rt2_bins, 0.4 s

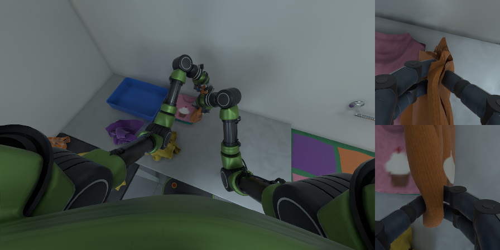R 518 -33 191, 31 9 -94, -16 -98 -15, 4, tips 0 -17 145, 12 3 147, -12 5 147. L 663 -40 191, 27 -21 -94, -17 -97 17, 3, tips 0 12 145, 12 -7 147, -12 -10 145. Base. Head 5 62. Camera 99 5 784, 46 4 -88, 9 -100 0

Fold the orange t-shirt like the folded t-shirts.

0 133 148 123 126 131 123 255 128 128 128 128 128 128 128 128 128 133 147 123 123 131 123 255 128 128 128 128 128 128 128 128 128 128 128 128 128 128
